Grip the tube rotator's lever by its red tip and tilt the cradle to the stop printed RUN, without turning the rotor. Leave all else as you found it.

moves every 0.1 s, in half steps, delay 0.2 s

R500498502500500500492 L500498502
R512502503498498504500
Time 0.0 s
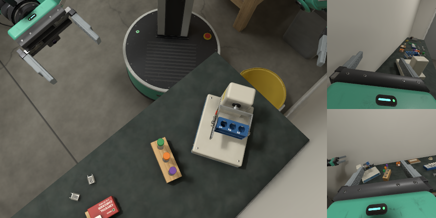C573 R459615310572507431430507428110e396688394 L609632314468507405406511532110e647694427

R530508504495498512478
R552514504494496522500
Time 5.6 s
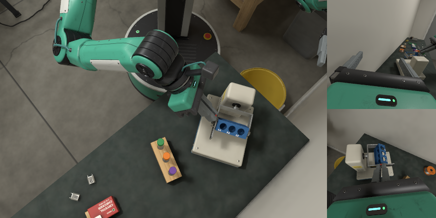C573 R533647290563568464469480407005e437666350 L609632314468507405406511532110e647694427

R495496494531500488500e522498496
R495496494531500488500
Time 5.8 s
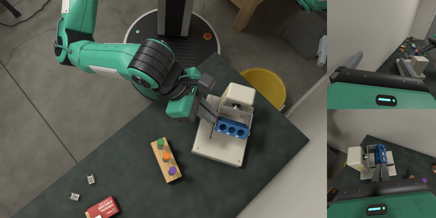C573 R533647289566570473469493405005e438666349 L610632314468507405406511532110e647694427

R495496494531502488500
R495496494531502488500
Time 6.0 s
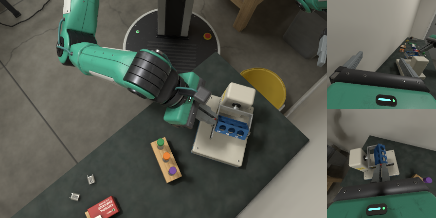C573 R532647288569570482469506405005e441665349 L610632314468507405406511532110e647694427

R495498494531502488500
R495498494531502488500
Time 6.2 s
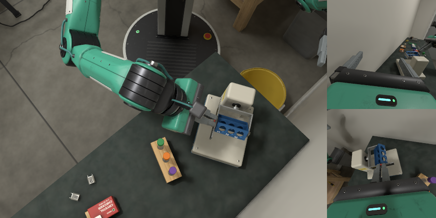C573 R532647287572568491469520407005e443665348 L610632314468507405406511532110e647694427

R495498494533502489500
R495498494531502488500
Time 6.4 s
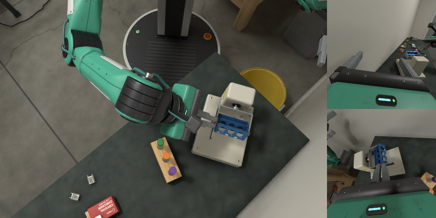C573 R532647287575566499470532410005e444665348 L609632314468507405406511532110e647694427

R495498494529502490500
R494498496525502492500e520498498
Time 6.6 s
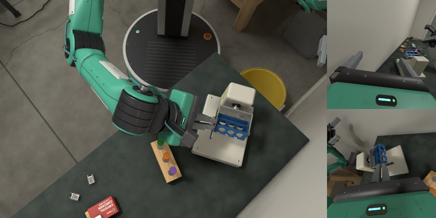C573 R532648286578562507472545415005e446664348 L609632314468507405406511532110e647694427

R494498496521502492500
R494498498515500493500
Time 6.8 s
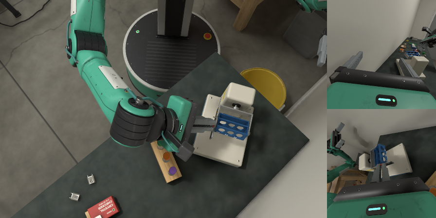C573 R532648286580559513473553420005e448664347 L609632314468507405406511532110e647694427

R494498498508500495500
hold
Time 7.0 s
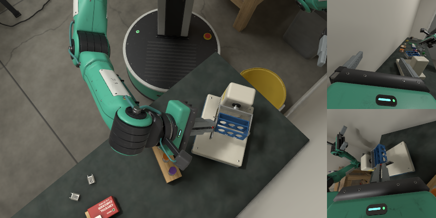C573 R531648285582555519475563426005e450664347 L610632314468507405406511532110e647694427

hold
R494498500502502500510
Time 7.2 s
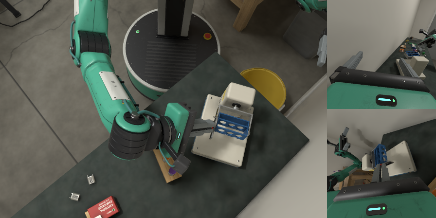C573 R531648285582553521477565428005e450664347 L610632314468507405406511532110e647694427

R494498500500502500506
R496498500500502500500
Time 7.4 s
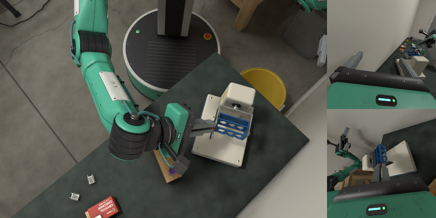C573 R531648285582552522477566428005e450664347 L610632314468507405406511532110e647694427

R490492501
R478484500500500500515
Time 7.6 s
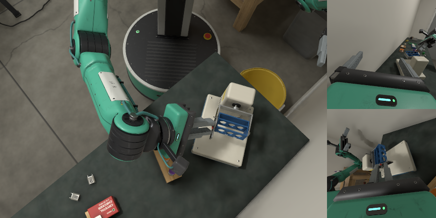C573 R531648285583552521476566429013e450664347 L609632314468507405406511532110e647694427

R460470499
R444456501500500500540
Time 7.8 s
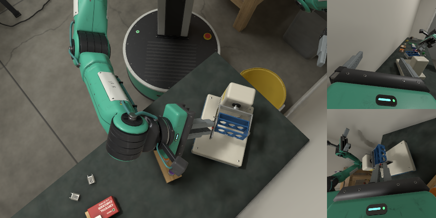C573 R530648284583552521476566429011e450663347 L609632314468507405406511532110e647694427

R435444509500500500540
R434442517500500500540
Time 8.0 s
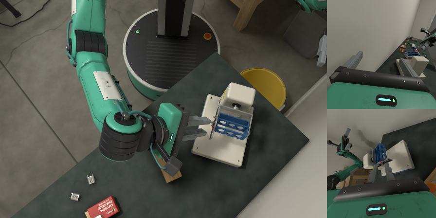C573 R526645284583552521476566429026e447662346 L610632314468507405406511532110e647694427

R448450518500500500540e452474496
R465460515500500500524e450472498
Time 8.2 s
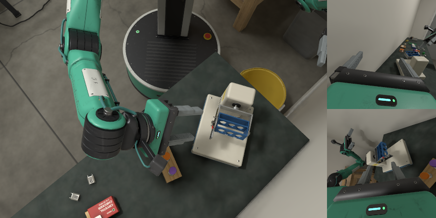C573 R519639285583552521476566429066e443660346 L609632314468507405406511532110e647694427

R481480511e472484500
hold
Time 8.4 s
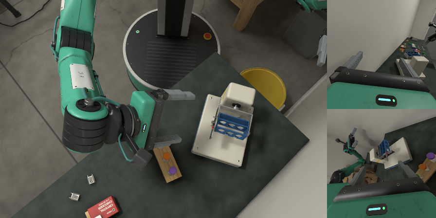C573 R514634286583552521476566429106e438658346 L609632314468507405406511532110e647694427

hold
hold
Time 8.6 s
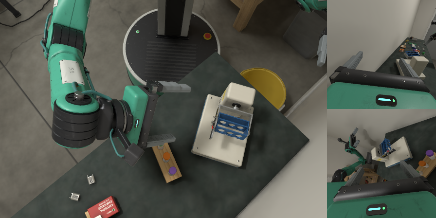C573 R511631287583552520476566429110e434656346 L609632314468507405406511532110e647694427

hold
hold
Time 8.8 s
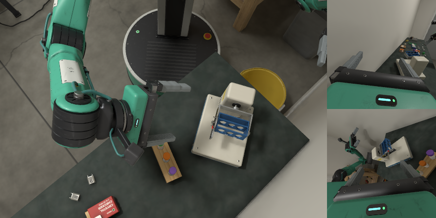C573 R511631287583552521476566429110e434656346 L610632314468507405406511532110e647694427

hold
hold
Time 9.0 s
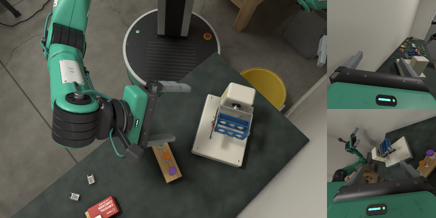C573 R511631287583552521476566429110e434656346 L610632314468507405406511532110e647694427

hold
hold
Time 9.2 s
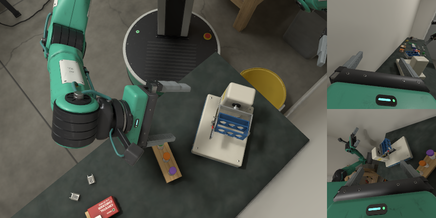C573 R511631287583552521476566429110e434656346 L609632314468507405406511532110e647694427

hold
hold
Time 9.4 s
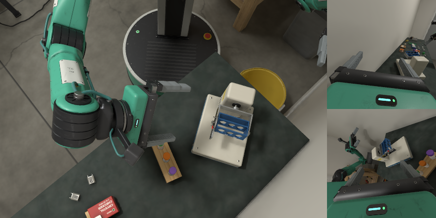C573 R511631287583552521476566429110e434656346 L609632314468507405406511532110e647694427

hold
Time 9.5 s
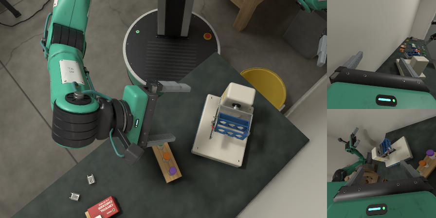C573 R511631287583552521476566429110e434656346 L609632314468507405406511532110e647694427

hold
hold
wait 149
done
